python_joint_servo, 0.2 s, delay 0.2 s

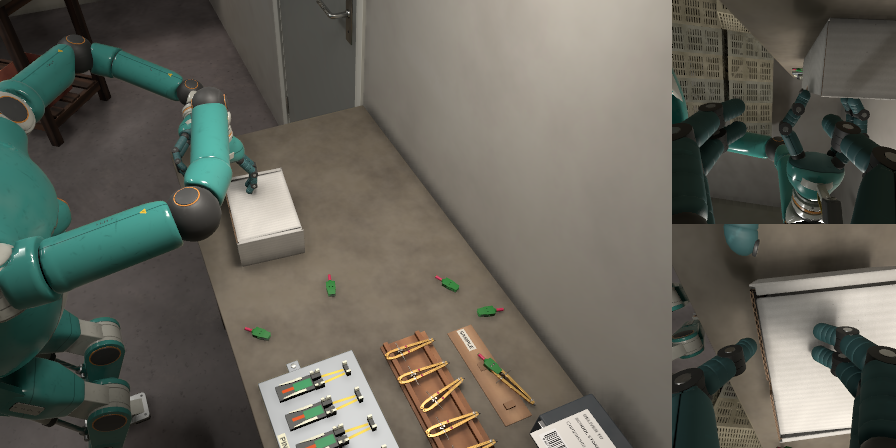R joints 118 28 -73 80 89 -92 85, 516 65 85, 7 -1 -100, 99 -12 7, 50, tips 0 -34 145, 12 34 147, -12 33 147. L joints 71 83 -60 99 -13 59 -12, 463 157 97, -11 -96 -25, 99 -11 1, 69, tips 0 44 146, 12 -43 147, -12 -43 147. Torso joints 384. Base. Camera 403 -938 986, 24 65 -72, 94 -35 -1
right.servo_j([2.063, 0.484, -1.278, 1.398, 1.555, -1.611, 1.476])
right.gripper.move(0.050)
right.move_thumb(0.000, -0.034, 0.145)
right.move_index(0.012, 0.034, 0.147)
right.move_middle(-0.012, 0.033, 0.147)
left.servo_j([1.241, 1.449, -1.039, 1.735, -0.222, 1.030, -0.203])
left.gripper.move(0.069)
left.move_thumb(0.000, 0.044, 0.146)
left.move_index(0.012, -0.043, 0.147)
left.move_middle(-0.012, -0.043, 0.147)
torso.move(0.384)
base.move(0.000, 0.000, 0.000)

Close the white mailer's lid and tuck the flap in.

right.servo_j([2.086, 0.483, -1.256, 1.374, 1.587, -1.647, 1.458])
right.gripper.move(0.037)
right.move_thumb(0.000, -0.029, 0.145)
right.move_index(0.012, 0.023, 0.147)
right.move_middle(-0.012, 0.027, 0.147)
left.servo_j([1.240, 1.451, -1.038, 1.737, -0.221, 1.030, -0.203])
left.gripper.move(0.060)
left.move_thumb(0.000, 0.039, 0.146)
left.move_index(0.012, -0.038, 0.147)
left.move_middle(-0.012, -0.038, 0.147)
